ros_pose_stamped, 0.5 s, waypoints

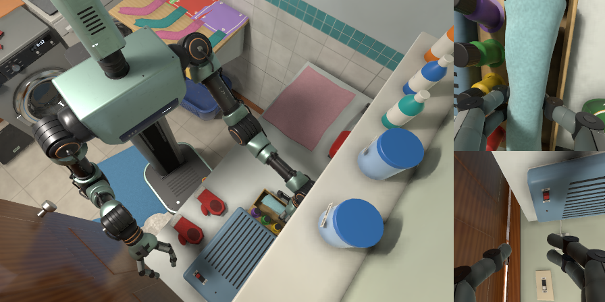R 511 -260 1093, 77 0 -64, 0 100 0, 45, tips 0 -32 145, 12 31 146, -12 30 146. L 652 215 927, 4 -20 -98, -20 96 -21, 16, tips 0 17 145, 12 -16 146, -12 -16 146. Base. Camera 611 -73 2033, -28 24 -93, 64 77 0
right_pose: {position: {x: 0.5106, y: -0.2600, z: 1.0934}, orientation: {x: 0.000, y: 0.907, z: 0.000, w: 0.422}}
right_gripper: {position: 0.0453}
right_thumb: {thumb_x: 0.0000, thumb_y: -0.0320, thumb_z: 0.1452}
right_index: {index_x: 0.0115, index_y: 0.0306, index_z: 0.1465}
right_middle: {middle_x: -0.0115, middle_y: 0.0301, middle_z: 0.1464}
left_pose: {position: {x: 0.6521, y: 0.2153, z: 0.9270}, orientation: {x: -0.100, y: 0.990, z: -0.103, w: 0.008}}
left_gripper: {position: 0.0155}
left_thumb: {thumb_x: 0.0000, thumb_y: 0.0166, thumb_z: 0.1446}
left_index: {index_x: 0.0115, index_y: -0.0158, index_z: 0.1456}
left_middle: {middle_x: -0.0115, middle_y: -0.0163, middle_z: 0.1458}
base: {forward: 0.0000, left: 0.0000, turn_left: 0.000}

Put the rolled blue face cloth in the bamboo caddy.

right_pose: {position: {x: 0.5102, y: -0.2600, z: 1.0935}, orientation: {x: 0.000, y: 0.907, z: 0.000, w: 0.422}}
right_gripper: {position: 0.0454}
right_thumb: {thumb_x: 0.0000, thumb_y: -0.0321, thumb_z: 0.1452}
right_index: {index_x: 0.0115, index_y: 0.0310, index_z: 0.1468}
right_middle: {middle_x: -0.0115, middle_y: 0.0311, middle_z: 0.1461}
left_pose: {position: {x: 0.6516, y: 0.2148, z: 0.9143}, orientation: {x: -0.102, y: 0.990, z: -0.102, w: 0.008}}
left_gripper: {position: 0.0014}
left_thumb: {thumb_x: 0.0000, thumb_y: -0.0006, thumb_z: 0.1373}
left_index: {index_x: 0.0115, index_y: -0.0040, index_z: 0.1413}
left_middle: {middle_x: -0.0115, middle_y: -0.0026, middle_z: 0.1409}
base: {forward: 0.0005, left: -0.0001, turn_left: 0.000}
